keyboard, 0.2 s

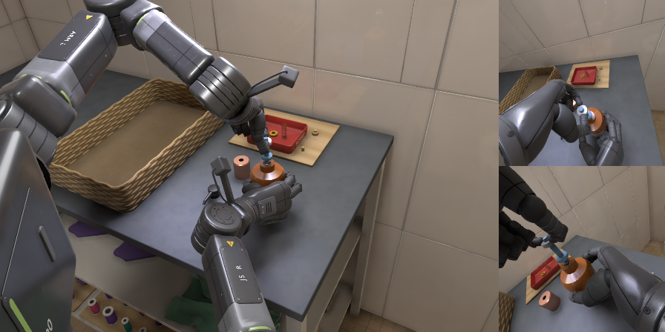R -1 579 664, -8 42 91, 100 0 8, 64, tips 16 8 124, 24 87 125, 6 88 125, -10 43 56, -22 42 51. L -1 483 667, 26 96 1, 3 0 -100, 10, tips 17 -28 107, 18 -61 108, 7 -44 67, -10 -42 60, -22 -40 54. Base. Camera 1472, -4 63 78, 100 7 0

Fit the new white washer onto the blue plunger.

R> x15 L> f15 w1 x3
